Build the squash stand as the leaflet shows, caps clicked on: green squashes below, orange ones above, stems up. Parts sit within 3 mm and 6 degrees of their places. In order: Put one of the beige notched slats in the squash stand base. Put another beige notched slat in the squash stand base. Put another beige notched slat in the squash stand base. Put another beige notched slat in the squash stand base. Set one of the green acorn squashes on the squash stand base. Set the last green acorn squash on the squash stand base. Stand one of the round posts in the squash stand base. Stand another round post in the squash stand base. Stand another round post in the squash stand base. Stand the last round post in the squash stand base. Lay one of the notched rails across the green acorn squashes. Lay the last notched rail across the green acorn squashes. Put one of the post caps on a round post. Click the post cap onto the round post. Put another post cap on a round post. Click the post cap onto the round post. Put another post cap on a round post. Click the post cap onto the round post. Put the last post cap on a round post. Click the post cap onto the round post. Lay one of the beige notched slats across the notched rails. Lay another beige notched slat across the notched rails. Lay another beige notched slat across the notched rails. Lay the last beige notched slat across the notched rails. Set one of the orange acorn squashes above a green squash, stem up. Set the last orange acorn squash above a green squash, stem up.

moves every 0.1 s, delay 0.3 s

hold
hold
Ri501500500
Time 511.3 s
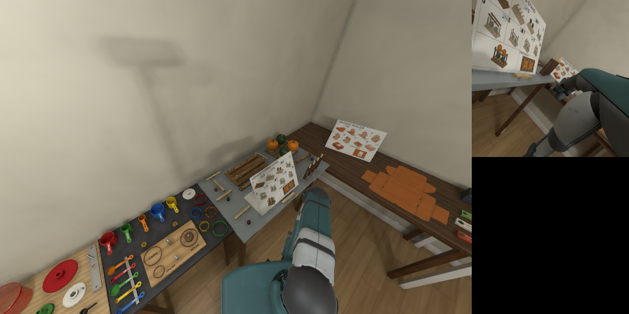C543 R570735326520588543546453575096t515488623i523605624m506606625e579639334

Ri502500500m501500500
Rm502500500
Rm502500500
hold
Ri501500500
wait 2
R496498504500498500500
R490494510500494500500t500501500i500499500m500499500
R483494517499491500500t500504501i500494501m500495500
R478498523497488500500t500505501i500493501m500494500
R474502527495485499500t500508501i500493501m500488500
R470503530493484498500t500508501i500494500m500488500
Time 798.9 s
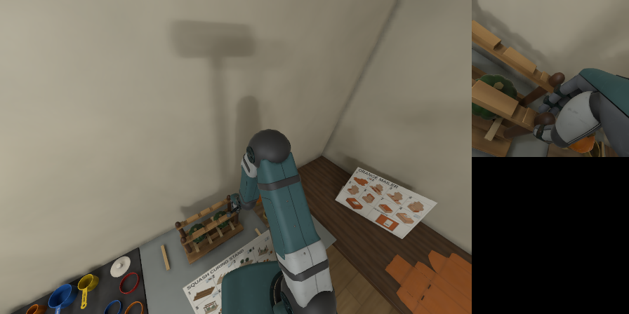C543 R500702360503600493465508593019t515528624i524559626m507563625e519561320

hold
hold
hold
hold
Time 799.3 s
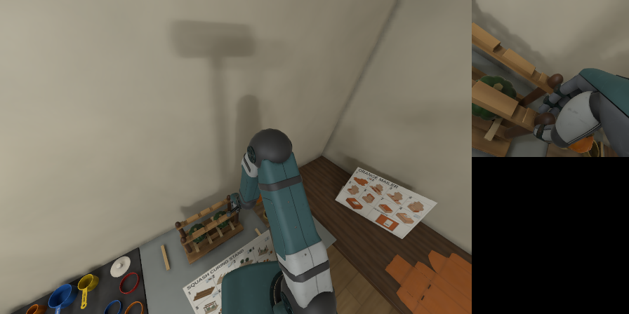C543 R500700360503600493465508593018t515528624i524558625m506563625e519560319

hold
R501499500
hold
R501499500
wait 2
R501501500t500510498
R501502500t500511497i499495498m500495498
R500503500t500510498i499495499
R500503500t500506499i499497499m500497499
Rt500502500i500499500m500499500
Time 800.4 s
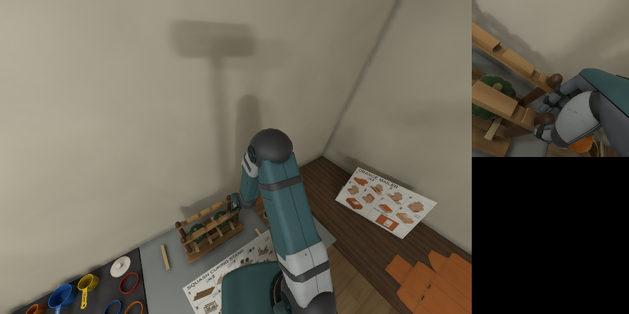C543 R500701360503600493465508593018t515528624i524558625m506562625e519560319

Rt500499500i500501500m500501500
Rt500497500i500503500m500503500
Rt500495500i500505500m500505500
Rt501490500i500515500m500511500
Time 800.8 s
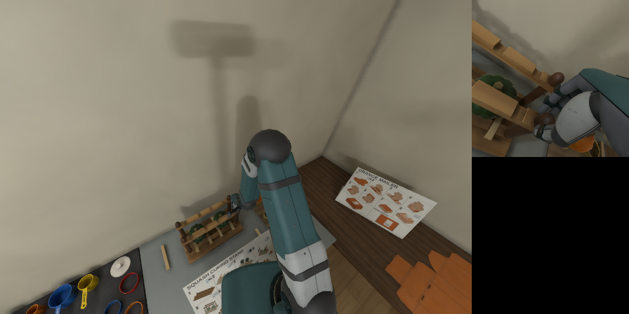C543 R500702360503600493465508593019t515527625i524559625m506563625e519561319

Rt501494500i500513500m500509500
Rt500497500m500505500
hold
hold
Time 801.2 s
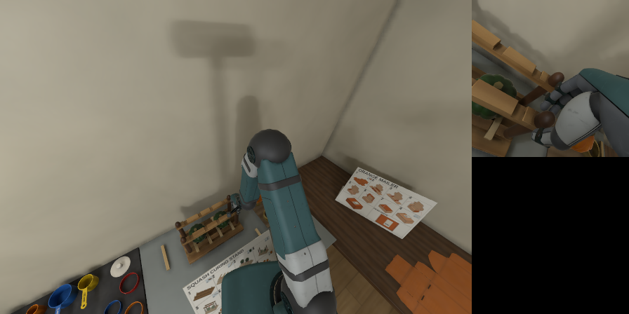C543 R500702360503600493465508593030t515522625i524565626m506569625e519561319

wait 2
R500494500
R500489500
R500484500
R500482500500499499500
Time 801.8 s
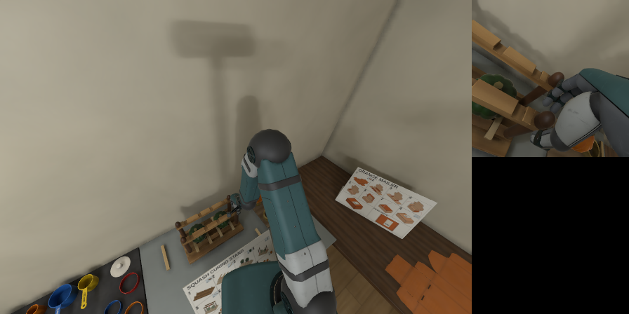C543 R500702360503600493465508593040t515519625i524574625m506574625e519561319

R499485500499496497500
R497490500499491495500
R494494500498487493500
R492496500498485491500
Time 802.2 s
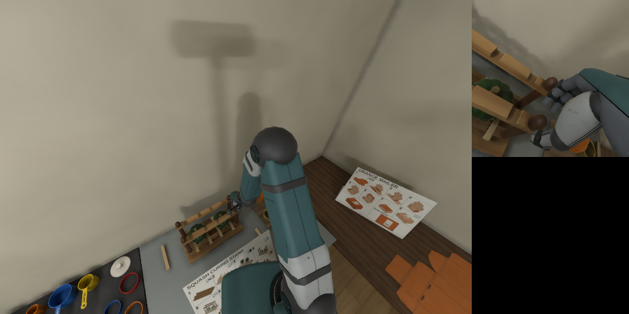C543 R500697360503600493465508593040t515519625i524574625m506574625e521556315

R492497500498483491500
R491498499498483491500
R490499499498483492500
R490500498498483492500
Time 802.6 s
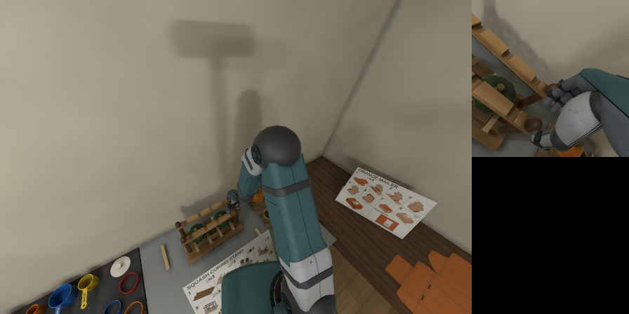C543 R499692360515599492451514586040t515519625i524574625m506574625e520554312

R490501498498483492500
R490501498497483492500
R489501499498483493500
R488501498498482493500
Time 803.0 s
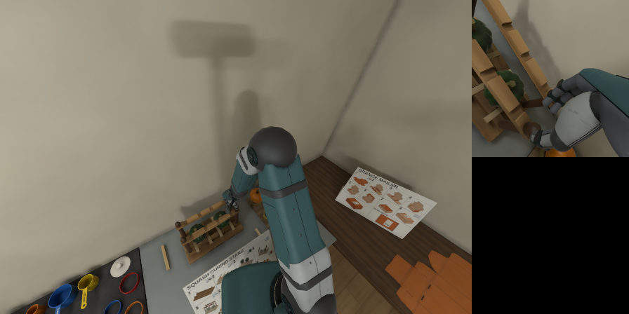C543 R496692360529596495433524570040t515519625i524574625m506574625e518554311

R489502498498482493500
R489502498498482493500
R489503498497483494500
R489502498497483494500
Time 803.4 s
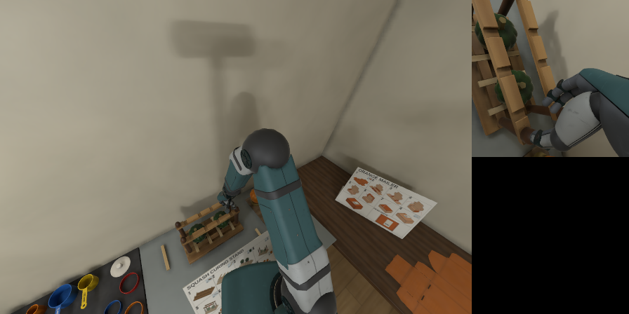C543 R492692359540592501421534550040t515519625i524574625m506574625e514555311

R489502498498482494500
R489503498498482494500
R489503498497482494500
R490503498497482494500
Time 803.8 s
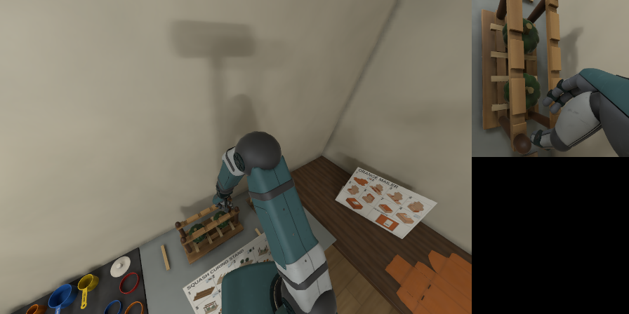C543 R488693359548588509414544527040t515519625i524574625m506574625e511557312

R490503498498482495500
R491504497498482495500
R491504497497482495500
R491504498497482495500
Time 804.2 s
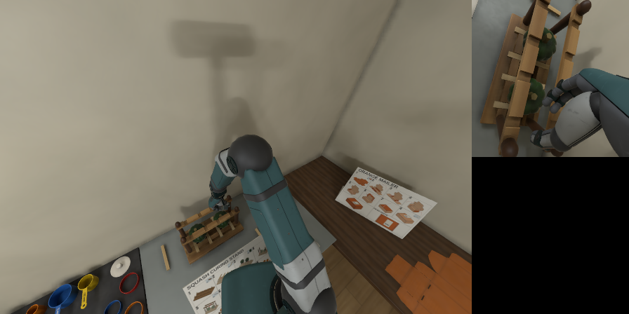C543 R483694359551584519415552502040t515519625i524574625m506574625e507560312

R492504499497482495500
R494504499497483496500
R495505498497486496500
R496504499498490498500
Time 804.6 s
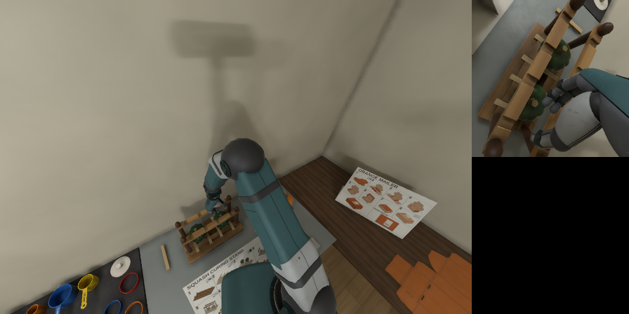C543 R479696358551581529421557477040t515519625i524574625m506574625e503563313

R498503500499495499500
hold
hold
hold
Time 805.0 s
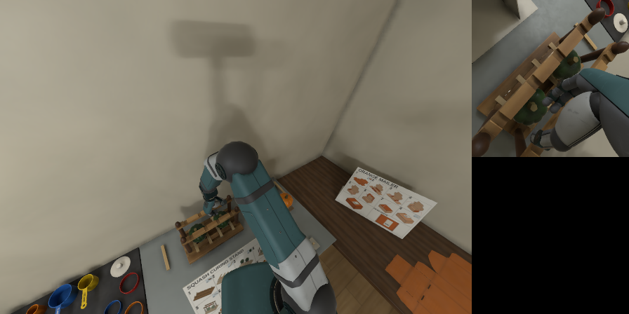C543 R477698358548580536431560459040t515519625i524574625m506574625e500565314

R500505500
R501511500
R501517500
R500520500
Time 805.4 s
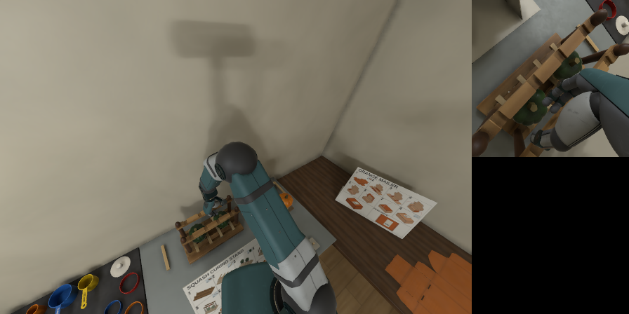C543 R477698358548580537432560458040t515519625i524574625m506574625e500566314

R500521500
R501520500
R502518501
R502516501
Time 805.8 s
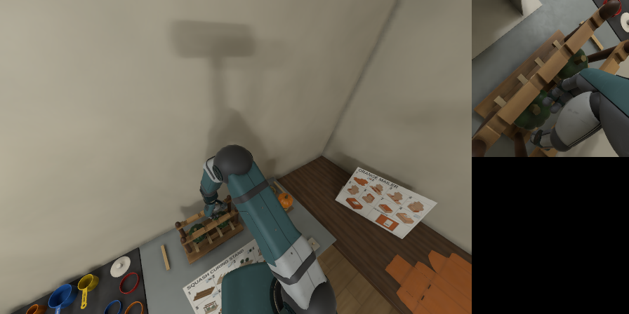C543 R477706358548580537432560458040t515519625i524574625m506574625e498570317

R502511501
R503507501
R503503501
R503501502
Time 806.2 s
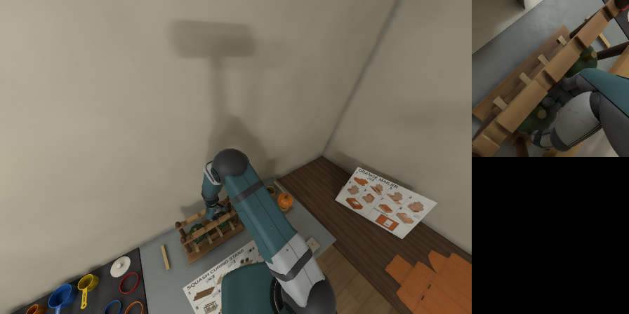C543 R477713358548580537432560458040t515519625i524574625m506574625e496576320

R503500503
R504500502
R504500502
R503500502
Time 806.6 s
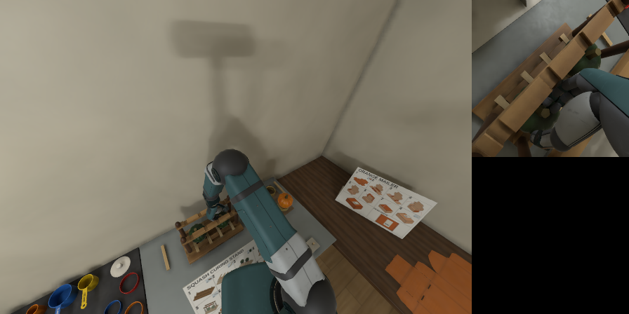C543 R479714359548580537432560458040t515519625i524574625m506574625e496577321

hold
hold
hold
R501500500
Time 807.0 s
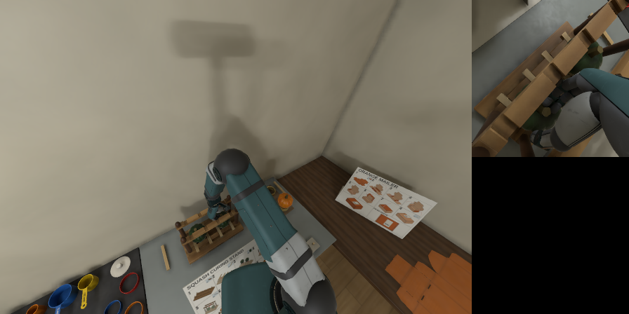C543 R480714360548580537432560458040t515519625i524574625m506574625e497577322

R502500501500501500500
hold
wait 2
Rm501500500
R499500499
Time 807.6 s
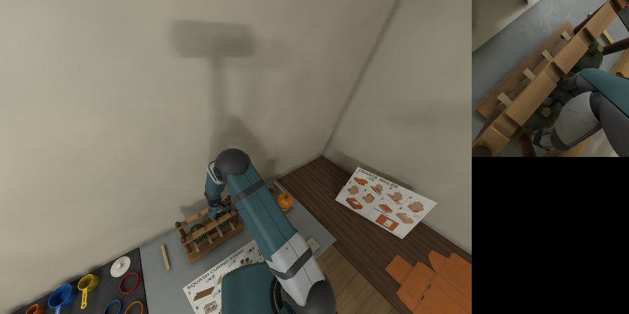C543 R480714360548580536431560459040t515519625i524574625m506574625e497577322

R498500499500499500500
R498499498
R498499498500499500500
R498500499
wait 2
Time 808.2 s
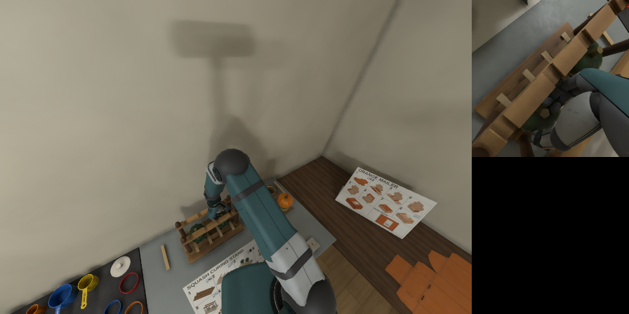C543 R480714360548580537432560458040t515519625i524574625m507574625e497577321

hold
R499492498
R496483497500501500500
R493476495
R490473494
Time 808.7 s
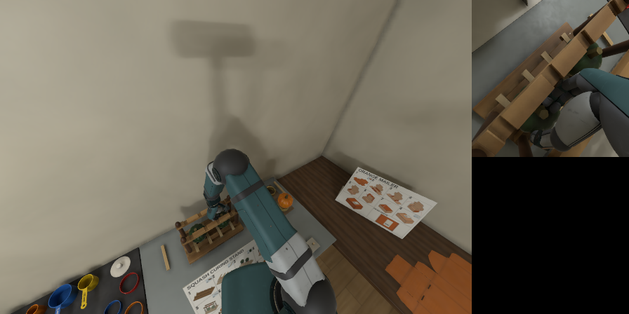C543 R479714359548580537432560458040t515519625i524574625m507574625e497577321

R483475489
R474481484
R465488477500500500500
R458493474500500501500
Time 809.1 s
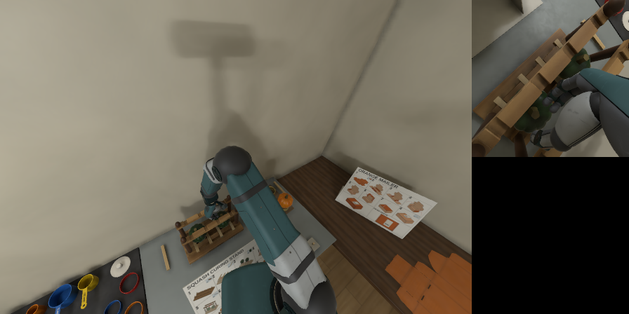C543 R476705358548580537431560459040t515519625i524574625m507574625e497571317

R456497473500499501500
R458500474500499501500
R466502478
R475504483500500501500
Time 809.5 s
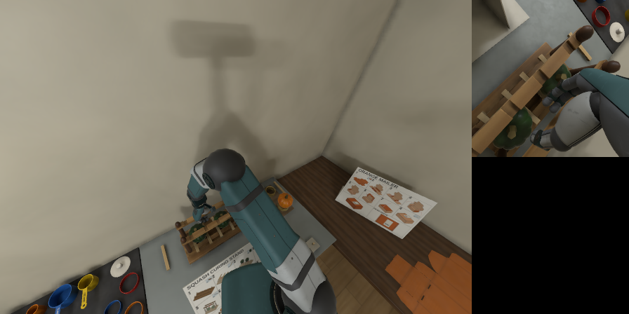C543 R462699349547580537431559458040t515519625i524574625m507574625e492568309

R483505489
R489504493
R495502497
hold
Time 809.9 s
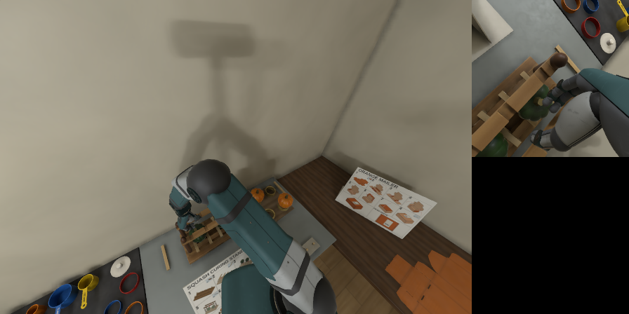C543 R448700340546581537431558458040t515519625i524574625m507574625e485570303

hold
hold
R500507500
R501514500
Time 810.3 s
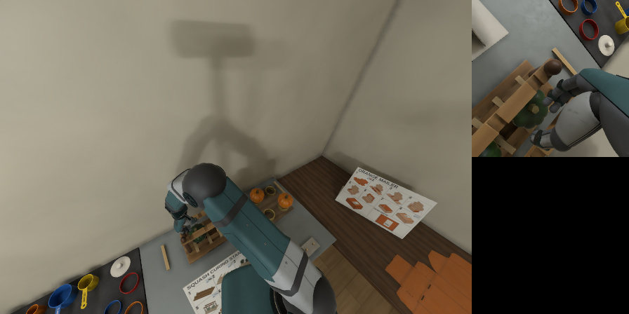C543 R445701338545581537430558458040t515519625i524574625m507574625e483572302

R501518500
R501519501
R501519501
R501517501
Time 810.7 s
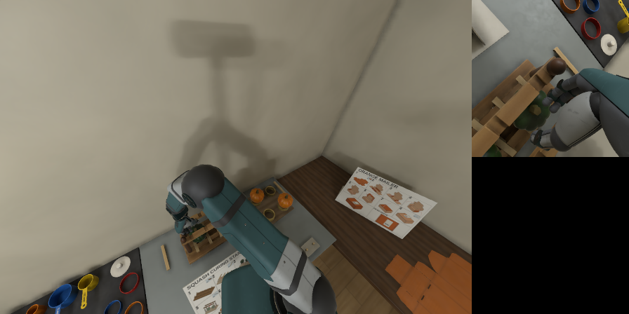C543 R445705338545581537430558458040t515519625i524574625m507574625e482573303

R501513501
R502509501
R503504501
R504501502
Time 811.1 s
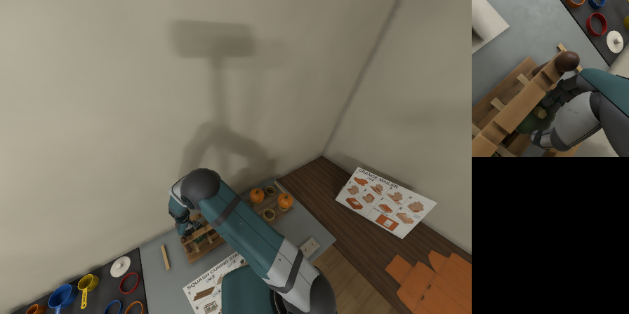C543 R445713338546581537431558458040t515519625i524574625m507574625e479579305

R504500502
R504500502
R504500502
R505500503m499500500
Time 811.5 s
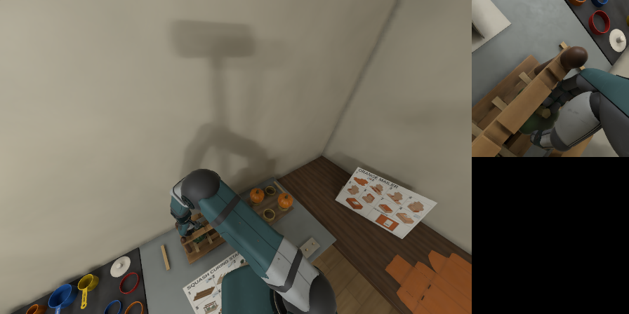C543 R446714339545581537430558458040t515519625i524574625m507574625e479580306

R505500503
R503500502
R502500501
hold
